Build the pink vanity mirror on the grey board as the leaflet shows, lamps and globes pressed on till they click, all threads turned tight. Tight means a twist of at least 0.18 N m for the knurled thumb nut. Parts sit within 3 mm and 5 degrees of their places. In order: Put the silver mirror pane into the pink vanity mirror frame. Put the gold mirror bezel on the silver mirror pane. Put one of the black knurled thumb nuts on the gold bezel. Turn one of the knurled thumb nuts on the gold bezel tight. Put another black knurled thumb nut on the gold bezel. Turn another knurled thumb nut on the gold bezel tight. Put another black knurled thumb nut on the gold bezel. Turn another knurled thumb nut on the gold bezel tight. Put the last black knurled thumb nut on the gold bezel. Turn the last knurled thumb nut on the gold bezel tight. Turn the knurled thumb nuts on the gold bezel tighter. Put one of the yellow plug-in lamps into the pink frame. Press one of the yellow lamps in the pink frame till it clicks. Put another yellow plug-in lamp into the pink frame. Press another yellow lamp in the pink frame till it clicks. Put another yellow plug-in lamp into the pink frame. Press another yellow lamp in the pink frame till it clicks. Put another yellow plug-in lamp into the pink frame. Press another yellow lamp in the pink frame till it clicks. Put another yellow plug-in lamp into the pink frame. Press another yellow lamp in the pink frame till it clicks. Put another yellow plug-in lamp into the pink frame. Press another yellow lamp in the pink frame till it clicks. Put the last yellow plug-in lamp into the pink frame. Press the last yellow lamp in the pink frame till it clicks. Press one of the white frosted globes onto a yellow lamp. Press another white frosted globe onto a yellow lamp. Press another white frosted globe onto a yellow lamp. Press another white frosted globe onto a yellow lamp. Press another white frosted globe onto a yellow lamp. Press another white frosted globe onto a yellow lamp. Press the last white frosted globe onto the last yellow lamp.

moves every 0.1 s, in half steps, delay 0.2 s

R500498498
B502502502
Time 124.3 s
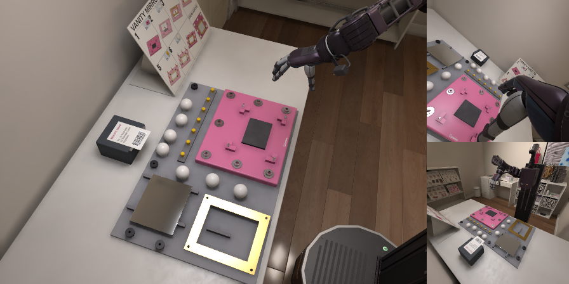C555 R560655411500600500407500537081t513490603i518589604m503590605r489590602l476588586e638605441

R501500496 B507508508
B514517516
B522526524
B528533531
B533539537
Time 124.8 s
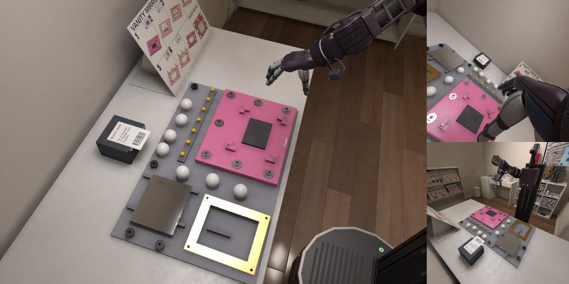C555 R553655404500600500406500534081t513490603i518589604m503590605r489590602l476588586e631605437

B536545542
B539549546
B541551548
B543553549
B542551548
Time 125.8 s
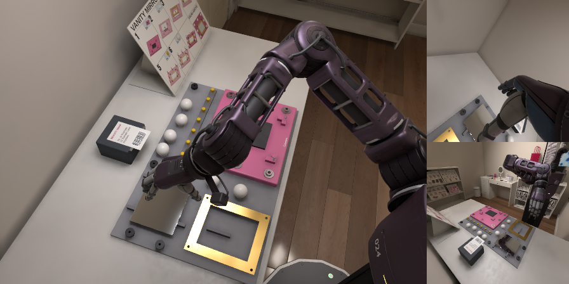C555 R485655323500600500400500502081t513490603i518589604m503590605r489590602l476588586e551605382

B516518517
B508509509
hold
hold
hold
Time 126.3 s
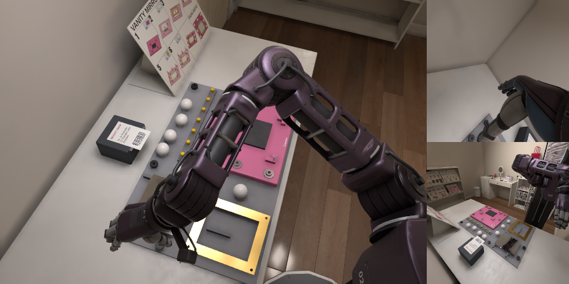C555 R474655303500600500400500495081t513490603i518589604m503590605r489590602l476588586e533605363

hold
hold
hold
hold
hold
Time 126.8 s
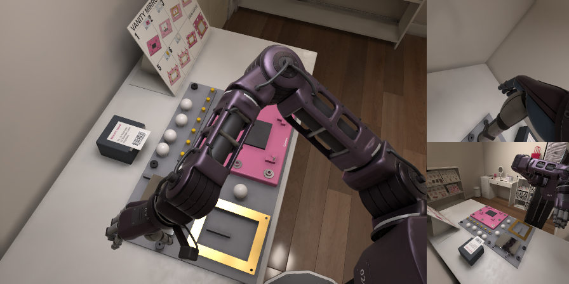C555 R475655303500600500400500495081t513490603i518589604m503590605r489590602l476588586e533605363

Rm500499500
Ri498500500m500487500r500493501l500499501
Ri497500500m500460488r500468497l501483506
Ri496500500m501453471r501447476l505456499
Ri497500500m502464460r502454458l506447476
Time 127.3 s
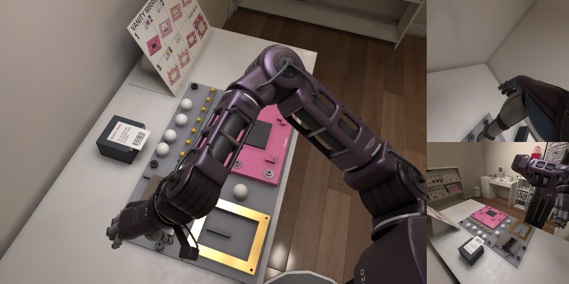C555 R475655304500600500400500495081t513490603i517589604m503587605r489589602l476588586e533605363

Rm502484468r502476461l504464460
Ri499500500r500496477
Rr500499494l500501485
Rr500500495l500501495
R500504500502496498500t500511501i500489501
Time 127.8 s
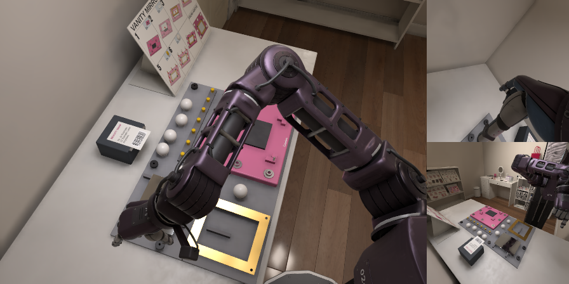C555 R475655304500600500400500495061t513490603i513589604m505537563r491534559l482533553e533605363

R499514506505490495500
R498528512510482490500t500514501i500488501
R495538517515476486500t500512500i500487500
R492546519515472484500t500512500i500487500
R492548521515470484500t500512500i500488500
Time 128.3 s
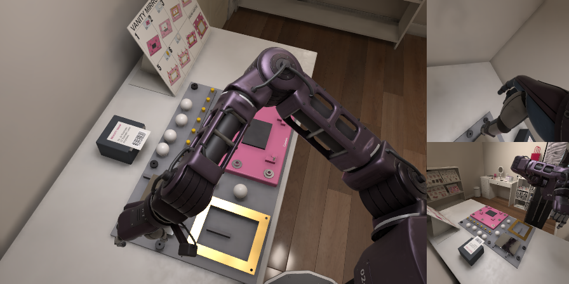C555 R474659306505600505401506486042t513502605i513576605m505537562r492534556l482533550e532607364

R494548521517470485500t500511500i500488500
R494548521517470485500t500509500i500488500
R494548521517470483500t500508500i500492500
R494548519517470483500t500508500i500495500e484522487
R494548519517468483500t500505499i500494499e483520483
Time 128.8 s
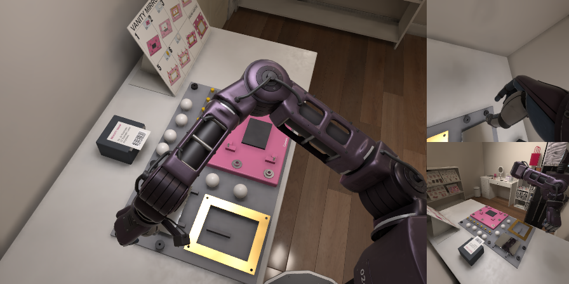C555 R472672312516596523411524462015t513519605i513556605m505537562r492534556l482533550e529614363

R494548519517468485500t502518494i503480493m500500498r500500498l501500498e483522483
R496548522517470485500t501506498i501493498m499500500r500500499l501500500
R496550522517470483500t502518494i503485493m500500498r500500498l501500498
R496548522517470483500t499494503i498511504m500500501r500500501l500500501
R494548519517470485500i498510503
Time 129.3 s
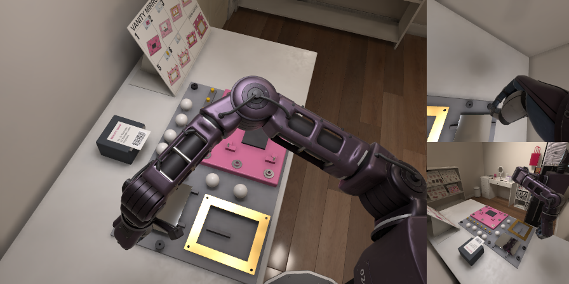C555 R471685319521588543429544445000t514532602i515543602m505537562r492534555l482533549e525620359

R496548520517470485500
R496548520517470485500
R496550522517468485500
R496550522517468483500
R496548520517470483500
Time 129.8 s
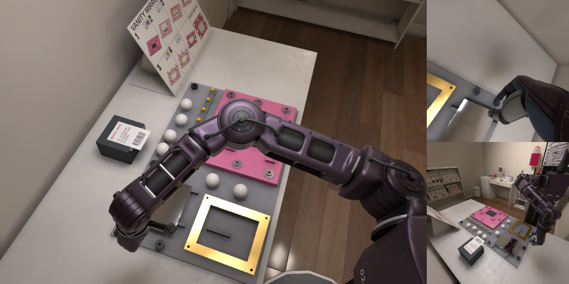C555 R469698326520577561454562436005t513527605i513552605m505537562r492534555l482533550e520628353

R496548520517470485500e488532467
R496548522517470485500e490530466
R498548522517470485500
R499542518515474486500
R499532514510480490500
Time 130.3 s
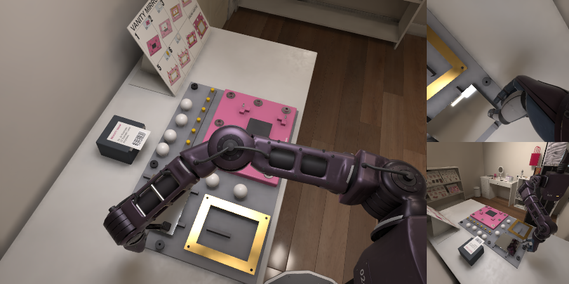C555 R467711332511564576483577438006t513526605i513552605m505537562r492534556l482533550e516637344

R501520508507486493500
hold
hold
hold
hold
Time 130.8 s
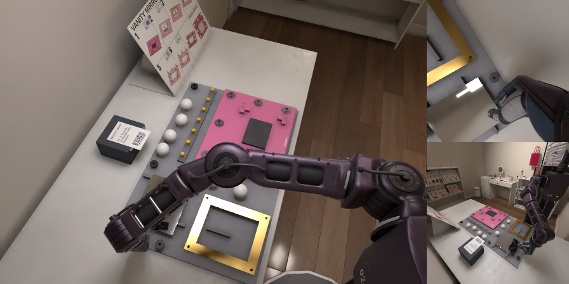C555 R466717335505557582497582443006t513526605i513552605m505537562r492534556l482533550e515644340

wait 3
R500514498
R500532500
R500540502
R499536504
R502524511
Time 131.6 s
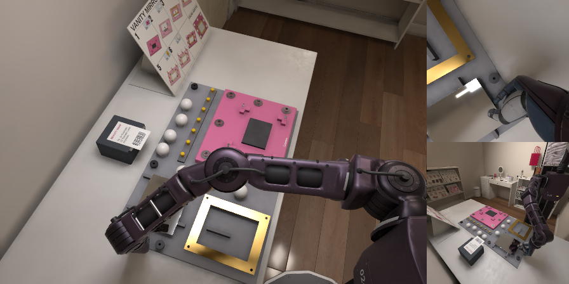C555 R466720335505558582497582443006t513526605i513552605m505537562r492534556l482533550e515647338

R509512520
R512504525
R510498524
R507486516500502500500
R503476507500506500500
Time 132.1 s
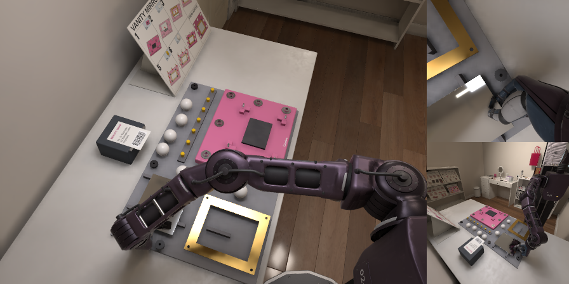C555 R467727340505558582497582443006t513526605i513552605m505537562r492534556l482533550e516651340

R502468502500508500500
R504468503500510500500
R504468503500512500500i499500500e499476504
R503468507500514500500
R503468507502516500500
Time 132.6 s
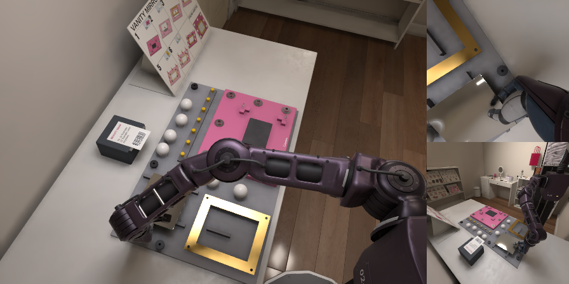C555 R468720342510558581493582443006t513526605i513553605m505537562r492534556l482533550e517647344

R504470509500516500500t500506500
R506470511500514500500
R506470511500514500500t500506500
R506472511500512500500t500506500
R504476509500510500500i500499500
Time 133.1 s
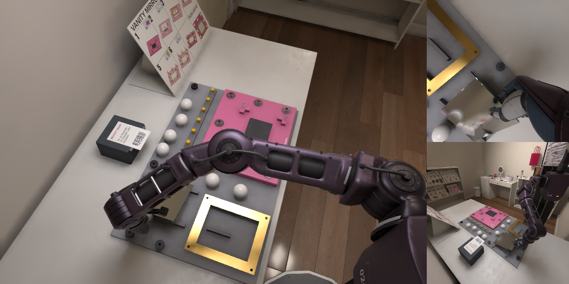C555 R469713345520558579486582444003t513530605i513553605m505537562r492534556l482533550e517642346

R503484505t500505498i501494499m500500499r500500499l500500499
Rt501509496i502489497m500500497r500500497l500500498
Rl501500498
Rt499499501i500498501m500500501r500500501l500500501
hold
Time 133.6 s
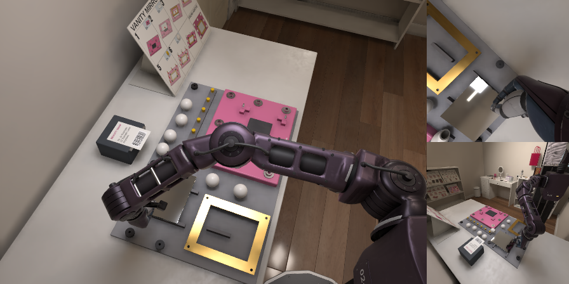C555 R470709347525558578482582445000t513538603i514548604m505537560r492534554l482533549e518639348

Ri500498501
Ri501495500
Rt501504499i501496499
R502500500t501506498i501494498m500500499r500500499l501500499
R506510511498502502500t500503499i500497498
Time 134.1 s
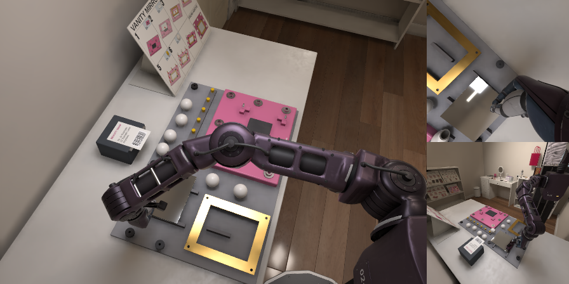C555 R470709347525558578482582445000t512536605i514547606m505537562r492534555l482533550e517639348

R510522524491502502500t500496499i499504499m499500500r500500499
R514530535487500504500t500491500i499508500m500500501r500500501l500500501
R513534537485500505500i499508500
R512534533487500506500i499506500
R510532524491500504500t500497500
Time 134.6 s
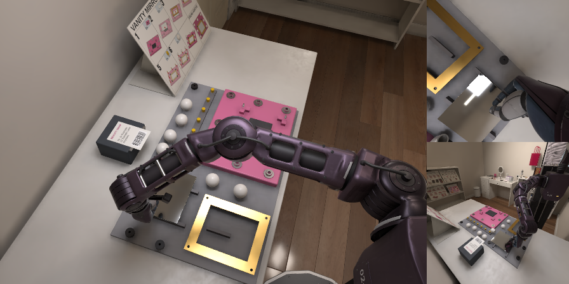C555 R471714353524563573480577440000t512531605i513548605m505537562r492534555l482533550e519641353

R506526511
R504522503498500502500
R502512498
hold
hold
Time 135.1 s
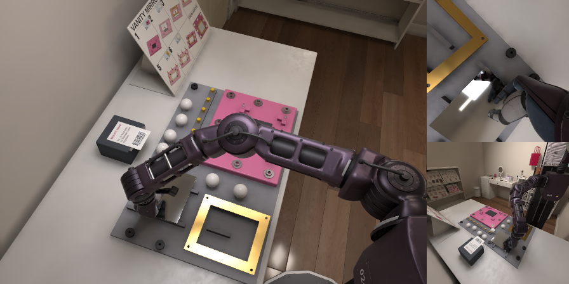C555 R473721357523568569478573435006t512526605i513552605m505537562r492534556l482533550e522645358

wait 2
R502500498
R502502498
hold
R500500498
R500502498
R501502496
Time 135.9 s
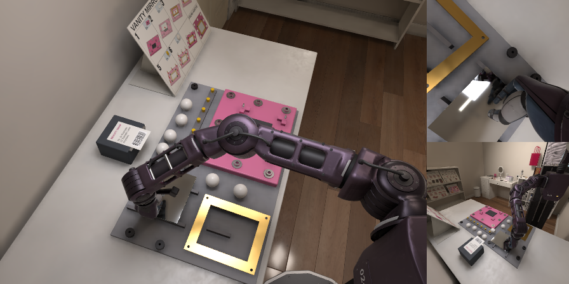C555 R473723357523568569478573435006t512526605i513552605m505537562r492534556l482533550e522646359

R500502490
R497500483i499502501
R497500481i499504501
R497500483
R497500483i499505501
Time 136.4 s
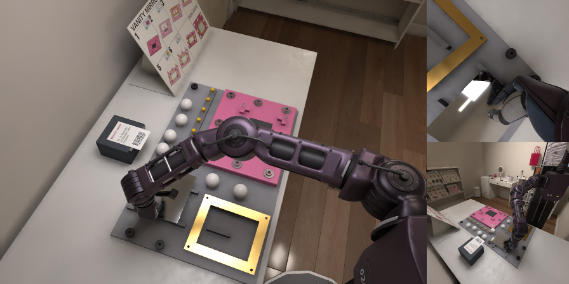C555 R472723355523568569478573435005t512526605i513550605m505537562r492534556l482533550e522647357

R497500483
R497500483i499506501
R498502487i499507501
R499502492
Ri499508501
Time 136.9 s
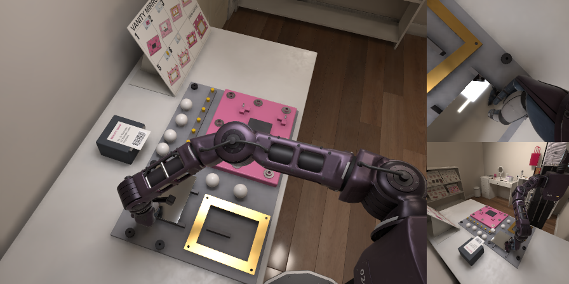C555 R471723351523568569478573435005t512526605i513550605m505537562r492534556l482533550e520647354

Ri499509501
hold
R502490500i498510502
R504472503498500502500
R506466513489504506500t500488500i499521500
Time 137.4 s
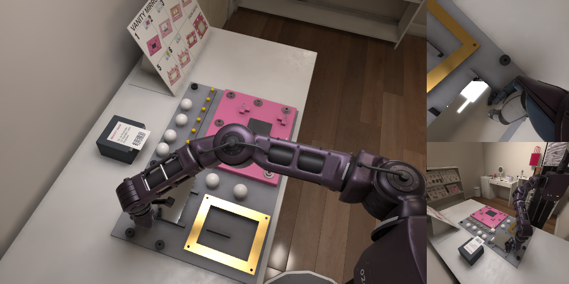C555 R471723351523568569478573435005t512526605i513551604m505537562r492534556l482533550e520648353

R509476526478506510500t500479500i500520499
R511490537471508513500i501513499
R511498539469508515500i501504500
R510500536466508516500
R511500537466508516500i500499500
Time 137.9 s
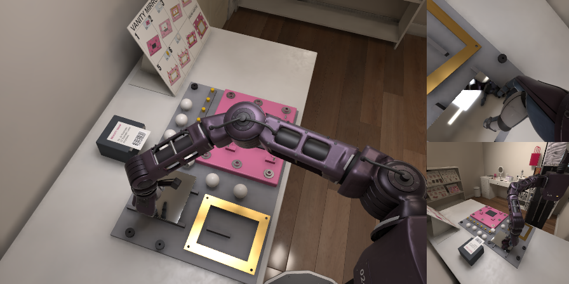C555 R472718356520581556470559425036t512508605i512575605m505537562r492534556l482533550e526644365

R511498539466510516500i500499500
R513500541469510515500
R511500539469508515500
R511502537468508517500
R513502539466508516500e536516527
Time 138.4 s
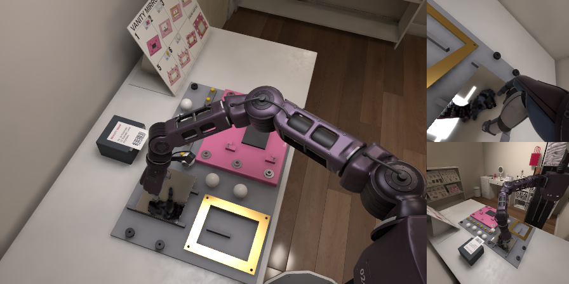C555 R474719366510595528457530415038t512505605i513574605m505537562r492534556l482533550e538647379

R513502541466510516500
R511500539469510515500
R511502537469508515500
R511502530473506513500
R508502524480506510500
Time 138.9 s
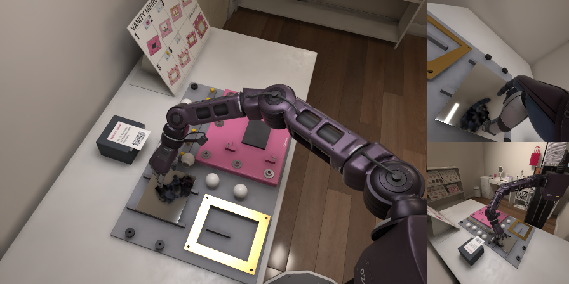C555 R477720375497600498448497414038t512505605i513574605m505537562r492534556l482533550e547652386

R505500515487504506500
R503500505493502503500
hold
hold
hold
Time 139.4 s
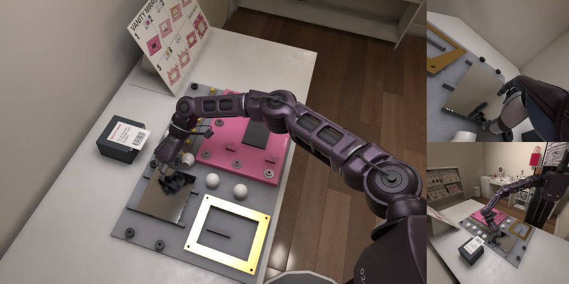C555 R477720380490598484446482418038t512505605i513574605m505537562r492534556l482533550e549657386

R502512498
R505524497e498524489
R502524488e499524492
R499514482e501516496
R495504475
R495500471
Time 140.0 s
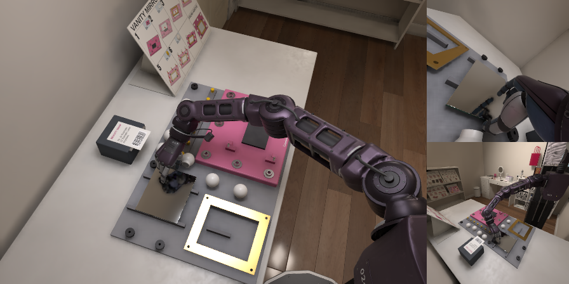C555 R478724379490598485446482418038t512505605i513574605m505537562r492534556l482533550e549660385

R495500471
R497498475
R497498483
hold
hold
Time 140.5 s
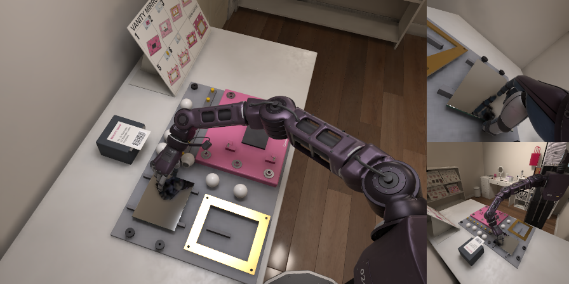C555 R476725373490598485446482418038t512505605i513574605m505537562r492534556l482533550e549661385

hold
R501478496502500500500
R500460490507498497500t500505500i500495500
R496464479516496493500t500511500i500489500
R492480464525494486500i500489500
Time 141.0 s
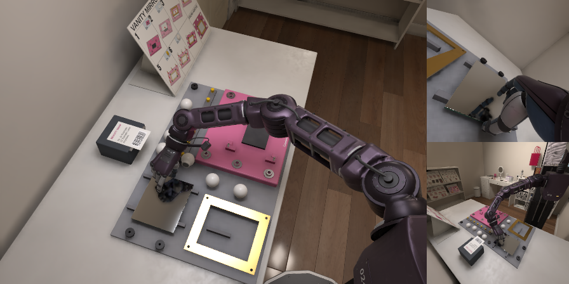C555 R476722372491599486446483417038t512505605i513574605m505537562r492534556l482533550e550660385

R490492457532492483500t500510500i500488500
R488494455534492484500t500509500i500488500
R490496455533494486500t500509500i500494500
R490496455533494486500t500504500i500496500
R490496457534492484500t501504499i501493499m500500499r500500499l500500499
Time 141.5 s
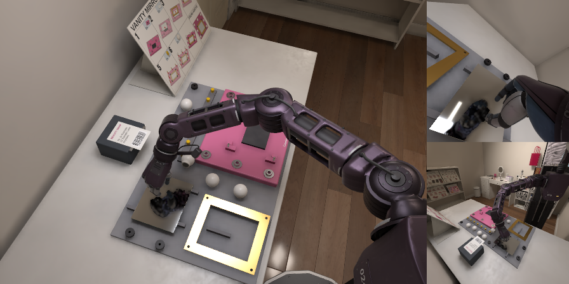C555 R473719363503599510451511414015t512519605i513556606m505537562r492534556l482533550e545653384

R490496457534492484500t500504500i500497500m499500500r500500499
R490498457533492486500t500504499i500496499m500500499
R490498455533492486500t500502500i500502500m500500501r500500501
R490498455534494484500r500500501
R490498455534494484500
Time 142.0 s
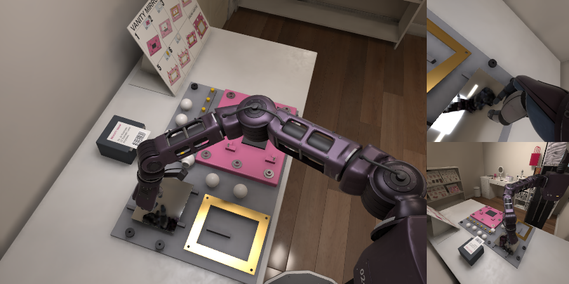C555 R471718353515590540460542419005t513526604i513551605m505537562r492534555l482533550e533649374

R492498458534492484500
R492498458532492483500e457492415
R492500458531492485500e458492407
R491500460531494487500e467500404
R494498466527494489500e477508414
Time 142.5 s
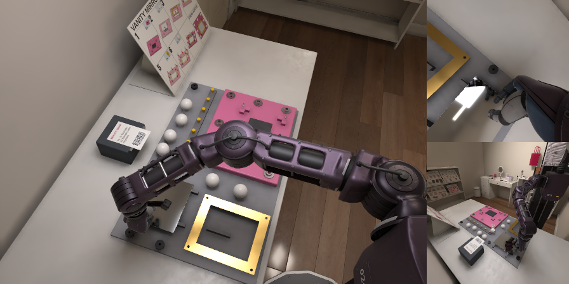C555 R468718343524572565474570433006t513526604i513553605m505537563r492534556l482533550e521648354

R497498475518496491500e488512435
R501498486509498496500e496506467
hold
hold
hold
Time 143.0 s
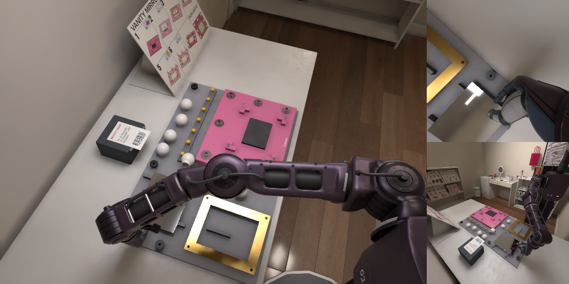C555 R467717337527557577482582446006t513526604i513553605m505537563r492534556l482533550e515649336

R500514498
R500530498
R501540496
R502540498
R504530503
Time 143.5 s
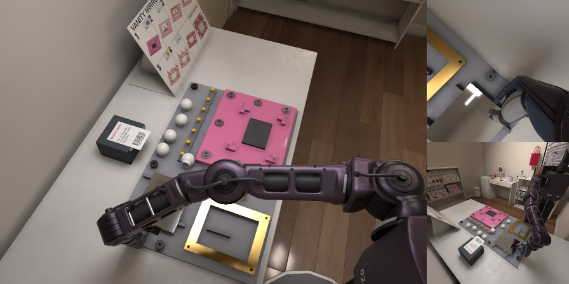C555 R466720337527557577482582445006t513526604i513553605m505537563r492534556l482533550e515651334

R506516511
R507506518
R508502522
R510500522i499501500
R510498520
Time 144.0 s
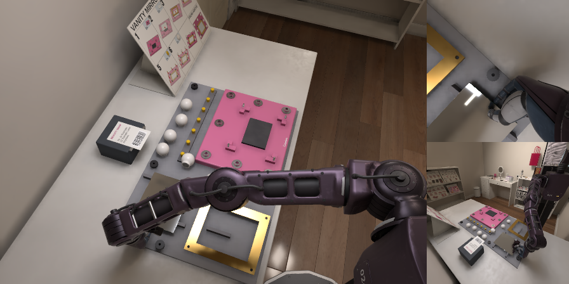C555 R467727340527557577482582445006t513526604i514552605m505537563r492534556l482533550e516657332

R508498514i499502501
hold
hold
hold
R502490498t500505500i500501500
R502480500i500499500
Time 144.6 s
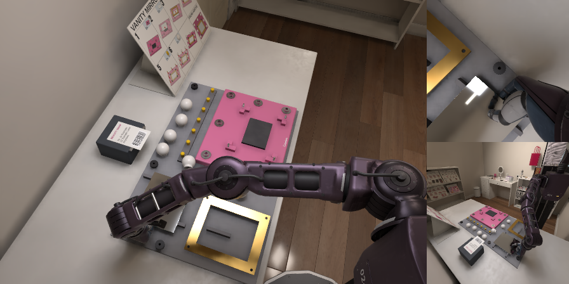C555 R469727344527557577482582445006t513526604i513552605m505537563r492534556l482533550e517655338

R502474500i500499500
R502474500t500504500
R504472503t500504500
R503472505t500504500e499476514
R505470507t499504500e501470516
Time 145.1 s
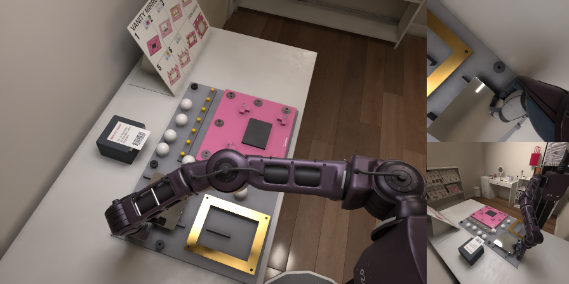C555 R469723344526557577482582446001t513531604i513552606m505537563r492534556l482533550e517652341

R505468507t500501499i501496499m500500499e498468512
R506468509t500505498i501491498m500500498r500500498l500500499e501466514
R506470513t501506497i502489497m500500497l501500498
R508472514t501507497r500500497
R506474511m500500497l501500498
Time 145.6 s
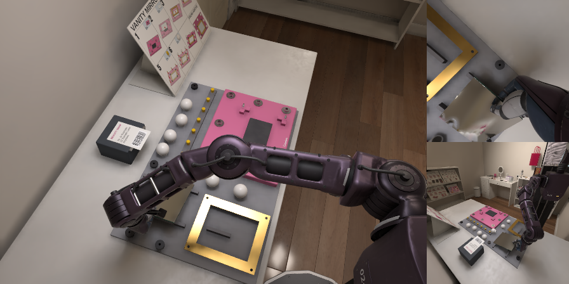C555 R469715346526558577482582445000t513535604i513550605m505537562r492534555l482533549e517644345

R505482507r500500498l500500498
Rm500500497r500500498
Rr500500498l500500498
hold
Rm500500498r500500498l500501498
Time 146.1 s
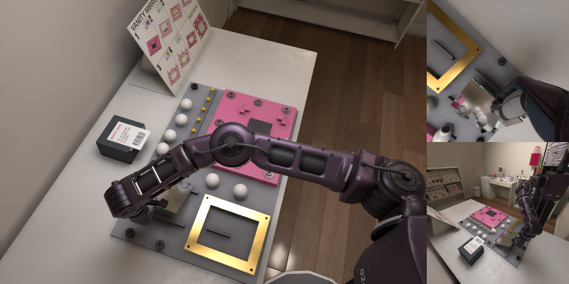C555 R470710349526558577482582445000t513536603i514548605m505537558r492534552l482533546e518640348

hold
R502496498
R505490505493498503500m500500498r500501498l500501499
R507480516485498505500
R512472525476500508500
R513468529470500509500m500501498r500501499l500500499
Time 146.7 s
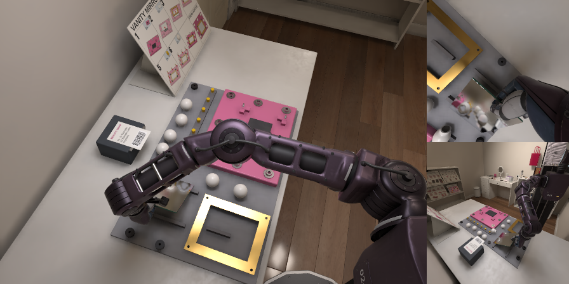C555 R470710350526559577482581444000t513536603i514548605m505537555r492534549l482534544e518639350

R513468531470500511500
R513472531470500511500
R514474533470502511500
R515474537467502512500r499501499
R515476539468500510500
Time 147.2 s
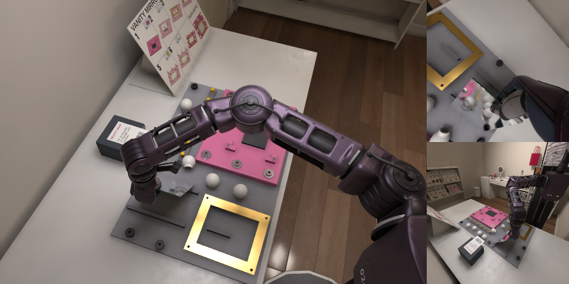C555 R473703357519580557475560424000t513536603i514548605m505538552r492535547l482535543e527634368

R515476537468500510500
R513466531472500507500
R512450525480500507500e528486526
R506432513489500504500e518472513
R504420503e509464504
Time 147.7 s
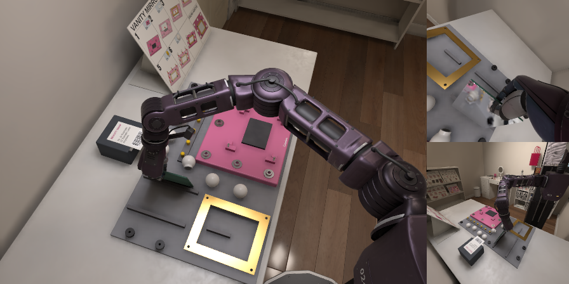C555 R476695366511594532470534411000t513535603i514548605m505538552r491536547l481535543e539635381

R503424496e502464498
R503442496e501464494
R500468498
hold
hold
